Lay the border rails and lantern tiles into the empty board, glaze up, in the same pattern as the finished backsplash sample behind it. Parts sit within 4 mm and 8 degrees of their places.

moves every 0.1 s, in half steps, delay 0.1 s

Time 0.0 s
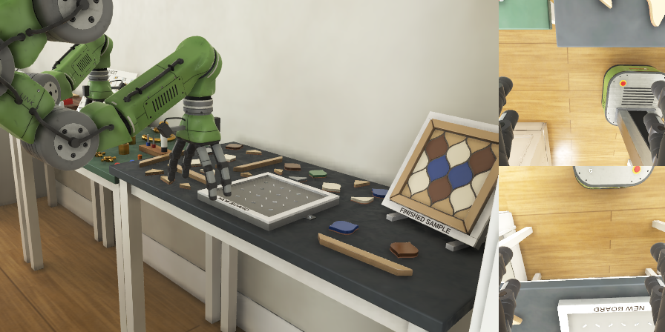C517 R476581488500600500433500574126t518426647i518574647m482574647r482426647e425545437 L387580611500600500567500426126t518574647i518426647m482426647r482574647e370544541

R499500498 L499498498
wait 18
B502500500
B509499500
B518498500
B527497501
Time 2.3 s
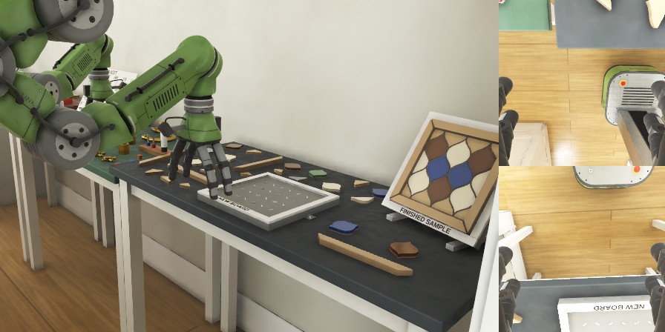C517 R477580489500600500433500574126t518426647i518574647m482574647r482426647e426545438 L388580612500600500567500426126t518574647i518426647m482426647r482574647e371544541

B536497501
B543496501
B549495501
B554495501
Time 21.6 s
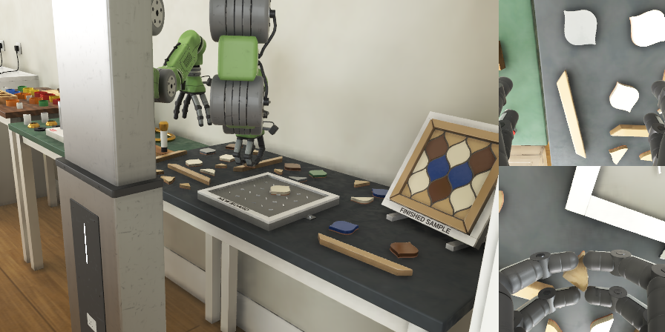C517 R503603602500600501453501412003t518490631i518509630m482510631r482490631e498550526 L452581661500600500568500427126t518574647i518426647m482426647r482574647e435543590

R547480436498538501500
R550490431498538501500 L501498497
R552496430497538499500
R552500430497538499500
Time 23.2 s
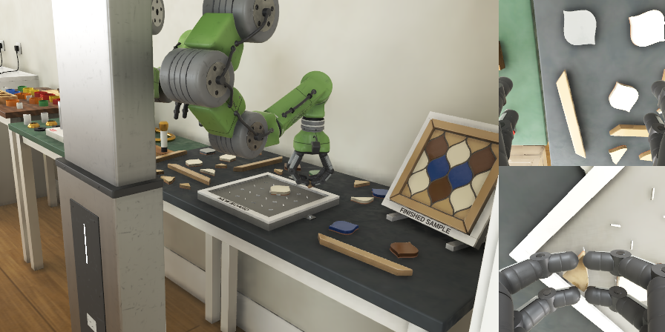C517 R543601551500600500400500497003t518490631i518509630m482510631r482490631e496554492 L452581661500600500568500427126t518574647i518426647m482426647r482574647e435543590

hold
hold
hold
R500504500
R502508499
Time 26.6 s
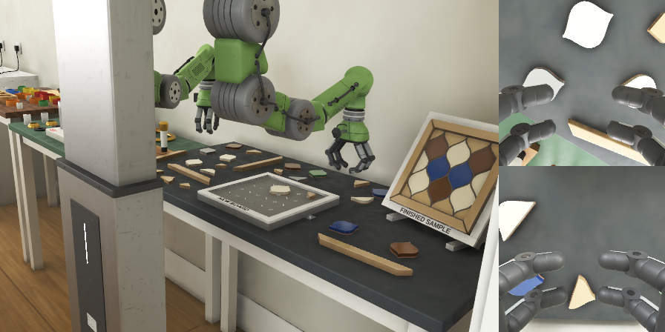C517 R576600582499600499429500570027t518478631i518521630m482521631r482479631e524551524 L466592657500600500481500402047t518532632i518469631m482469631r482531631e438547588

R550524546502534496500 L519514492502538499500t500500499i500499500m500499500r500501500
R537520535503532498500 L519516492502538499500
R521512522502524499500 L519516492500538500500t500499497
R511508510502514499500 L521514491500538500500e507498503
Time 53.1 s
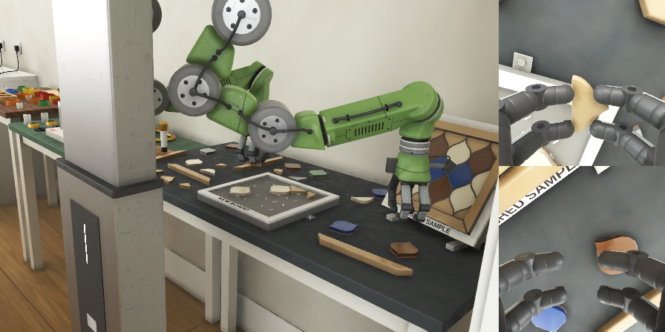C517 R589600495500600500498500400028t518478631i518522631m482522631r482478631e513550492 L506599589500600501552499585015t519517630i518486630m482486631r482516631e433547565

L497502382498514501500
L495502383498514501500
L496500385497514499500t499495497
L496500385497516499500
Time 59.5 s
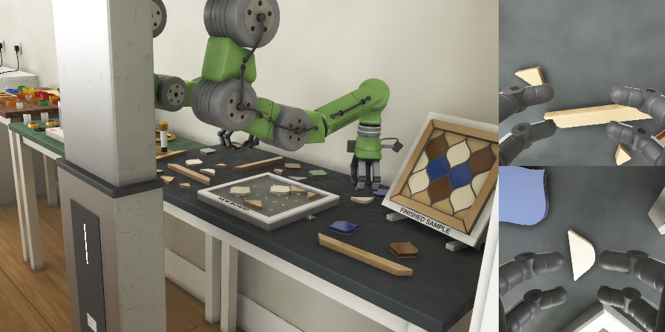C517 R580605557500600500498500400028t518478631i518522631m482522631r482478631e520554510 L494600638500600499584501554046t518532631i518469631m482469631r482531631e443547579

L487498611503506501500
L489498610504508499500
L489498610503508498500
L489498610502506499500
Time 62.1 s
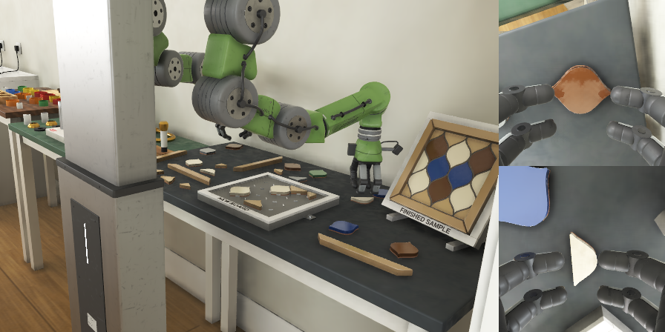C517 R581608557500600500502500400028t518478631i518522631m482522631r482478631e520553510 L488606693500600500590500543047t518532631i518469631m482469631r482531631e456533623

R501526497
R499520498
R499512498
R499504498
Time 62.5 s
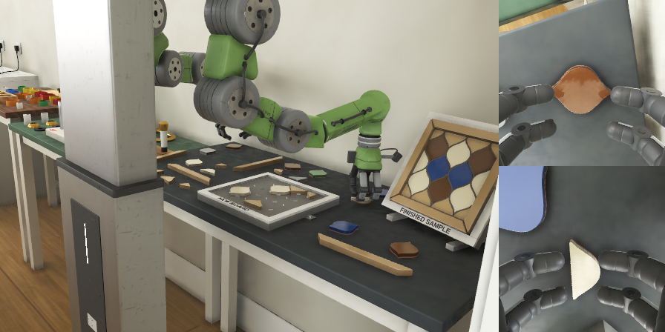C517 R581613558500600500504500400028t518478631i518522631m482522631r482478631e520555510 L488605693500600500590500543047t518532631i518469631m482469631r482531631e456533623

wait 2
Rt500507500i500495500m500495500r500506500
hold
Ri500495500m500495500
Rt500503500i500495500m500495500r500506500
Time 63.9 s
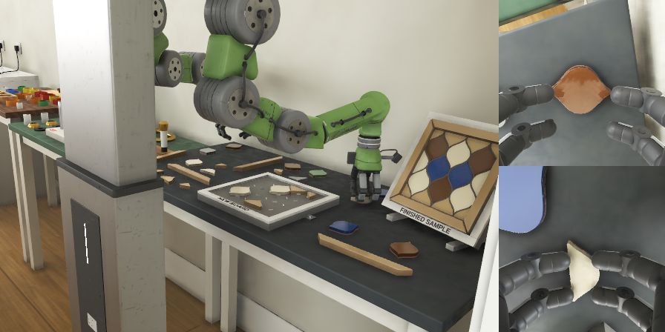C517 R581613558500600500504500400017t518483630i518516630m482516631r482484631e520555510 L488605693500600500590500543047t518532631i518469631m482469631r482531631e456533623

R496466498502506499500
R492452498500514500500
R486450500500524500500
R477456501500534500500
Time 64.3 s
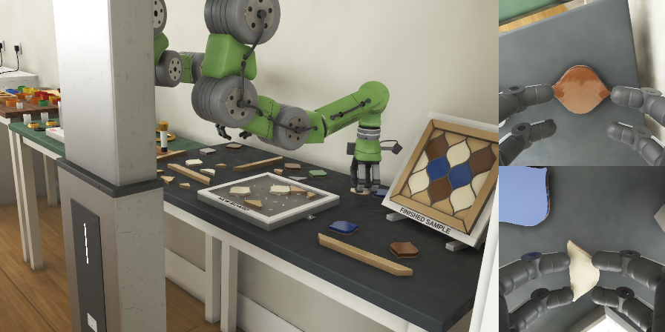C517 R580606558500600500497500400017t518483630i518516630m482516631r482484631e519553510 L488605693500600500590500543047t518532631i518469631m482469631r482531631e456533623

R469468501500538500500
R465480501499538503500
R463490502499540503500
R462496501500540500500
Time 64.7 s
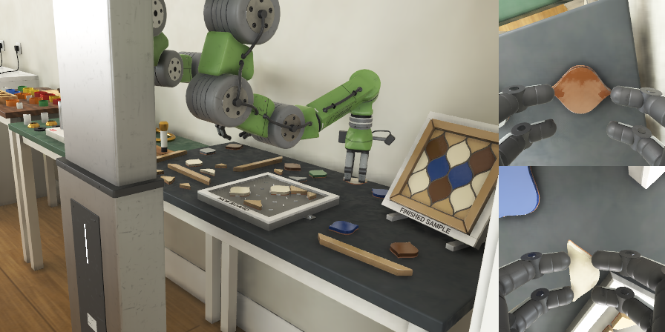C517 R574600558500600500470500405017t518483630i518516630m482516631r482484631e516552509 L488605693500600500590500543047t518532631i518469631m482469631r482531631e456533623

R463498498500538500500
R465498497501538502500
R465500497501540502500
R465500494500540500500
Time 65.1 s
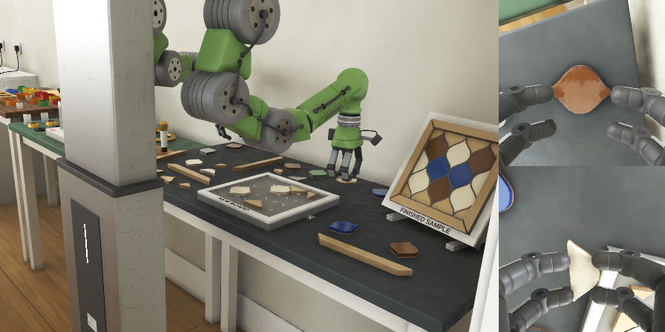C517 R566599559500600501444501417017t518483630i518516630m482516631r482484631e512554507 L488605693500600500590500543047t518532631i518469631m482469631r482531631e456533623

R465500494498540501500
R467500493498538501500
R467500490501538502500
R467498490501540502500
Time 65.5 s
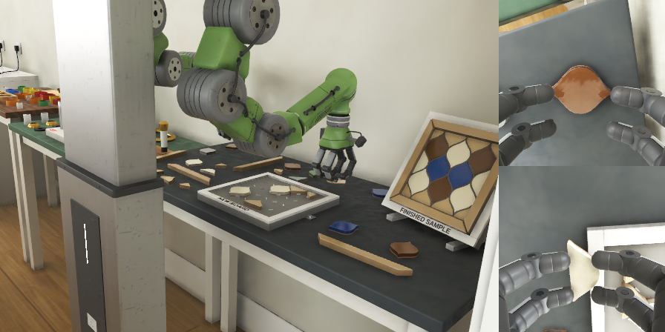C517 R559600558500600500423500437017t518483630i518516630m482516631r482484631e508557504 L488605693500600500590500543047t518532631i518469631m482469631r482531631e456533623

R466500489500540500500
R468500488500538500500
R469500485500538500500
R469500485499540503500
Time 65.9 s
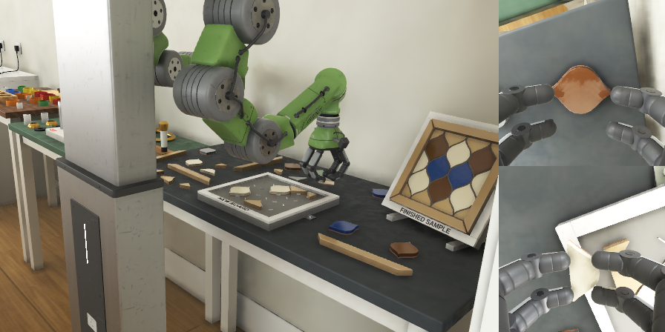C517 R552599556501600500408501461017t518483630i518516630m482516631r482484631e503559500 L488605693500600500590500543047t518532631i518469631m482469631r482531631e456533623

R470500484499540503500e485498484
R470500484500538500500e481496479
R471500481500538500500e480498477
R470500479500540500500e481500479
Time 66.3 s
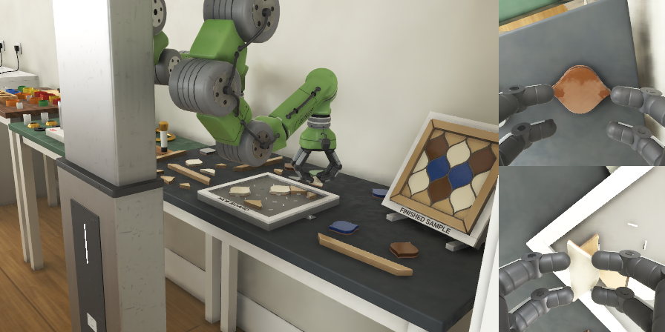C517 R546600553501600500401501489017t518483630i518516630m482516631r482484631e499559496 L488605693500600500590500543047t518532631i518469631m482469631r482531631e456533623

R472498480501540502500e484500479
R471500478501538502500e482498476
R472500475500538500500e481496474
R474500474498540501500e481498474
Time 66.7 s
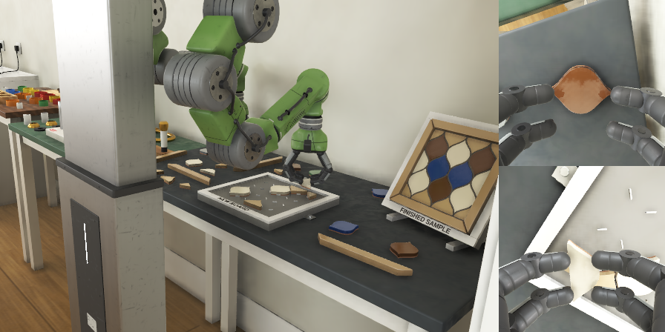C517 R540600548500600500402500518017t518483630i518516630m482516631r482484631e495559490 L488605693500600500590500543047t518532631i518469631m482469631r482531631e456533623

R474500474498540501500e482502476
R474500474500538500500
R474498472500538500500
R476500470501540502500
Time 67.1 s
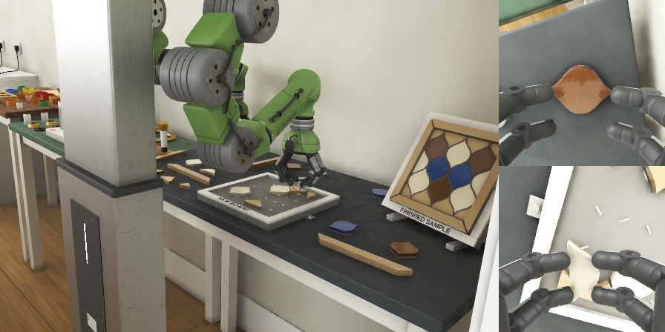C517 R534599543501600500411501545017t518483630i518516630m482516631r482484631e491560484 L488605693500600500590500543047t518532631i518469631m482469631r482531631e456533623

R477504472501538502500
R482510476500536500500
R486510483498528501500
R492508488498518501500
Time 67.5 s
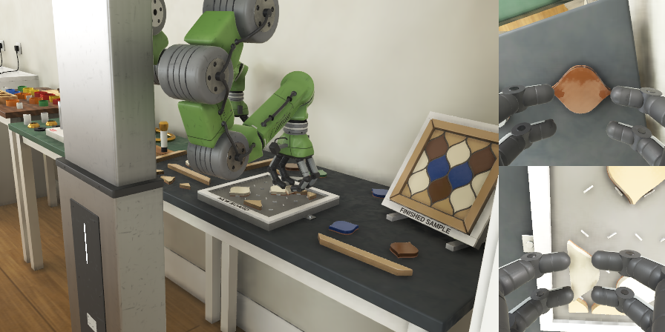C517 R530601538501600500427500568017t518483630i518516630m482516631r482484631e487561479 L488605693500600500590500543047t518532631i518469631m482469631r482531631e456533623

R497504492500510500500
R499502496500504500500
R499500498
hold
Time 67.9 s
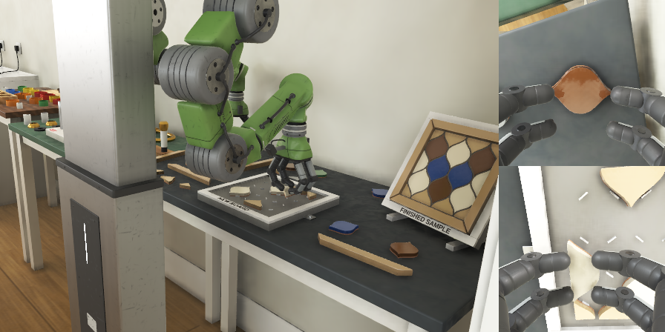C517 R529602537500600500431500573017t518483630i518516630m482516631r482484631e486562478 L488605693500600500590500543047t518532631i518469631m482469631r482531631e456533623

hold
R501504497 L499502498500502500500
R502508499500502500500 L497508499
R500516500 L497516499500502500500
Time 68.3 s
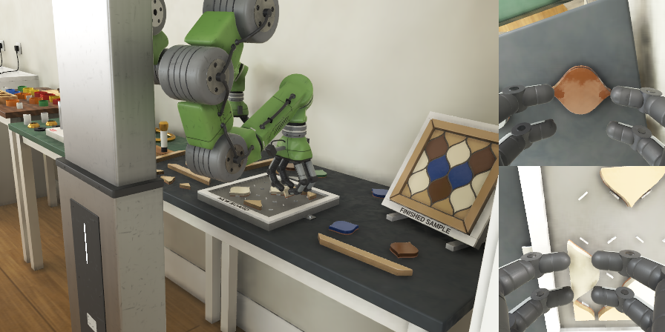C517 R529602537500600500431500573017t518483630i518516630m482516631r482484631e486562478 L488606693500600500591500542047t518532631i518469631m482469631r482531631e456533624

R500520500502502499500 L497520499500502500500
R499522498 L498524497
R501522497 L498522497
R499518498 L499518498
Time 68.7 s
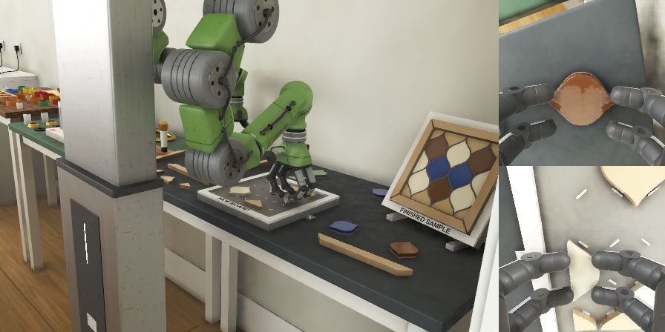C517 R529607537500600500432500573017t518483630i518516630m482516631r482484631e486565477 L488611693500600499591500541047t518532631i518469631m482469631r482531631e456534624

R499512498 L499510498
L499504498
hold
hold
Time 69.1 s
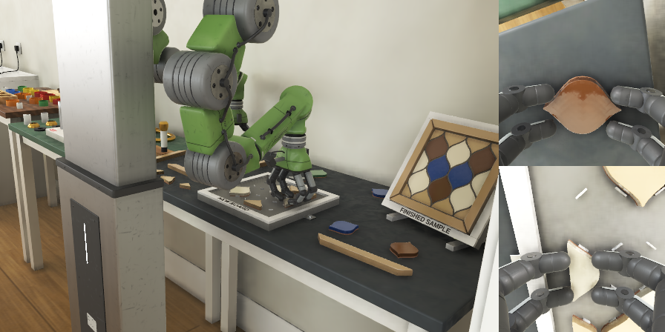C517 R530609538500600500432500573017t518483630i518516630m482516631r482484631e485566477 L488613693500600499591500541047t518532631i518469631m482469631r482531631e456535625

hold
L501498497
hold
R499500496
Ri500492496m500492496
R501500497
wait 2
Rt500503498i500494497m500494497r500508496 Lt500498500i500503500m500503500r500497500
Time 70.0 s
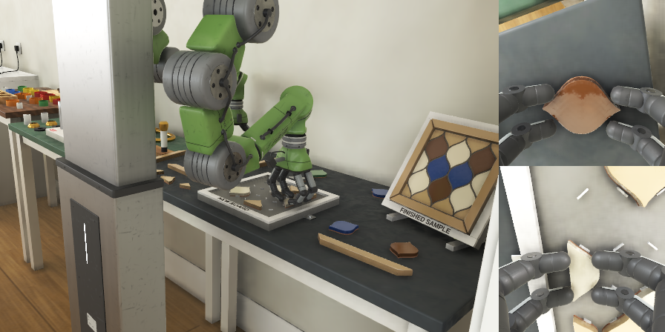C517 R530609537500600500432500573017t518483630i518516631m482516631r482484631e485566477 L488613693500600500591500541047t518532631i518469631m482469631r482531631e456535625

R499498498t500501499i500498499m500498499r500503499 Lt500496500i500505500m500505500r500495500
Rt500499500i500501500m500501500r500499500 Li500505500m500505500
Rt500498500 Lt500495500i500505500m500505500r500495500
R501498497t500497500i500503500m500503500r500497500 Lt500495499i500505500m500505499r500495500
Rt500495500i500505500m500506500r500494500 Lt500500499i500501499m500502499r500499499
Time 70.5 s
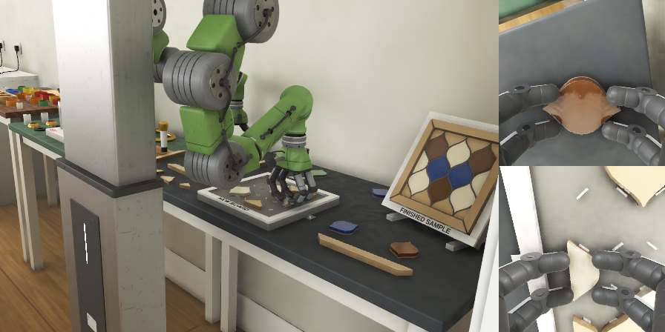C517 R530609537500600500432500573018t518483630i518517631m482516631r482484631e485566477 L488613694500600500591500541039t518528631i518473631m482473631r482527631e456535625

R499498498t500491501i500510500m500511500r500489500 Lt500498498i500505498m500505498r500496498
R499496498t500488501i500513500m500513500r500487500 L498496497t500496497i500508496m500509496r500493496
R499488498 L499486498i500508497r500492497
R501478497t500495500 L499472496i500506498m500507498r500493498
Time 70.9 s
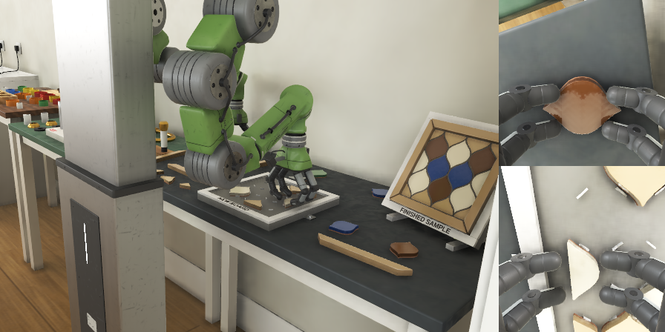C517 R530608538500600500432500573036t518474631i518525631m482526631r482475631e485566477 L488613693500600499591500541038t518528631i518473631m482473631r482527631e456535625

R511462502500502500500 L502456484t500496499m500507497
R525454510 L505448468500498500500
R546466520500502500500 L510450443500494500500i500507498
R565488529500504500500 L517460420500492500500t500495498i500508497m500508497r500492497
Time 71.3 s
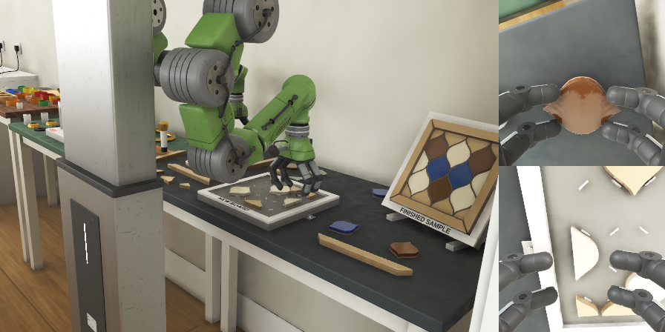C517 R532601539501600500433500574047t518468631i518531631m482531631r482469631e487563480 L488606691500600500591500542038t518528631i518474631m482473631r482527631e455535621

R583498539500504500500 L520474403500492500500i500509497m500509497r500491497
R591498543500504500500 L522484395498492501500m500510496r500490496
R594498546 L521494390498492501500
R594498546502504499500 L522498388498492501500
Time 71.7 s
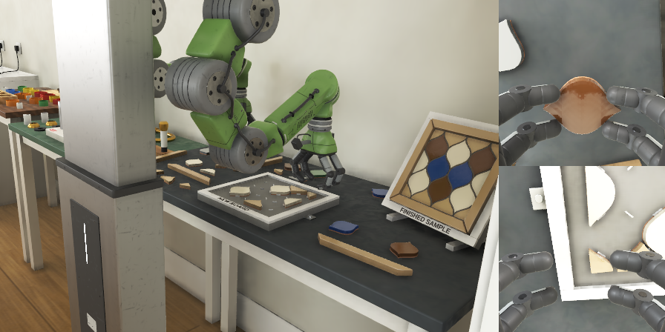C517 R548600547499600500435500576047t518468631i518532631m482531631r482469631e498562494 L492599672501600501588499547038t518528631i518474631m482474631r482527631e453540605

R593498544 L522500388498492501500
R592498545501504497500 L520500389498492501500
R593498547501504497500 L520500389498492501500
R593500547 L521500390497492499500
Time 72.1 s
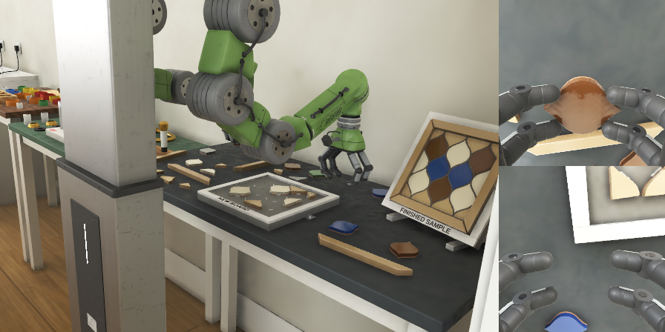C517 R568600556499600499437500577047t518468631i518532631m482531631r482469631e514560508 L497599650500600501585499552038t518528631i518474631m482474631r482527631e448544589

R594510546503504498500 L521500390497492499500
R592522545 L520502389497492502500
R578524539502504496500e539492527 L520502389498492501500e480520458
R559518531502504496500e543466529 L521500390497492499500e480524463
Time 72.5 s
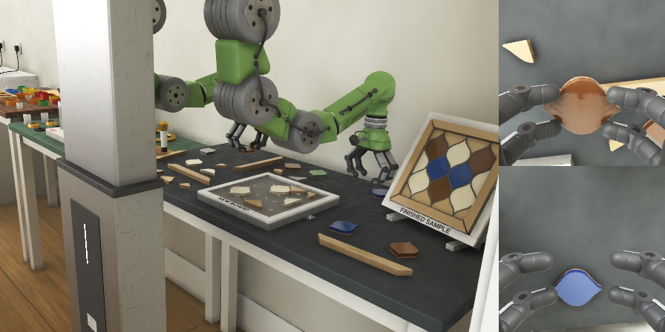C517 R588602566499600500439500579047t518468631i518532631m482531631r482469631e530557519 L501599627500600501582499557038t518528631i518474631m482474631r482527631e443547576

R536512519 L520500389497492499500e482516469
R519502511 L520500389498492501500
R504504502 L519502390498492501500
R501498502 L520498389497492499500
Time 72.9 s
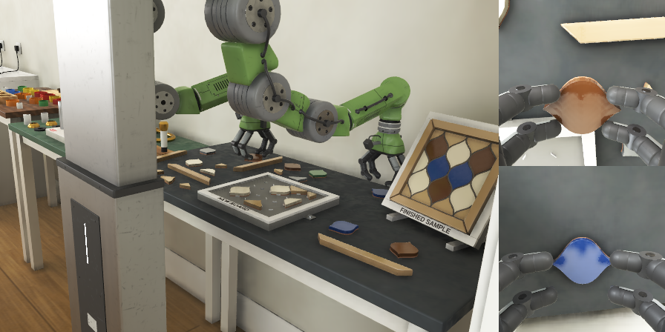C517 R597605571499600500440500580047t518468631i518532631m482531631r482469631e537552524 L506599604500600501579500561038t518528631i518474631m482474631r482527631e439551569

L520502389497492499500e493504486
L521502393497492499500e500502488
L516506408499492498500
L512512427499494498500
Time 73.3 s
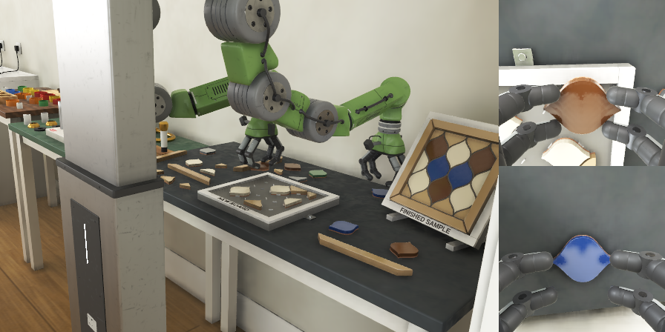C517 R597605571500600500440500580047t518468631i518532631m482531631r482469631e537552524 L511599582500600501575500566038t518528631i518474631m482474631r482527631e437552566

L507510452498496501500
L504506476i500508497m500508497r500491497
L501502490t500496498i500507497m500507497r500492497
L498502497r500493497
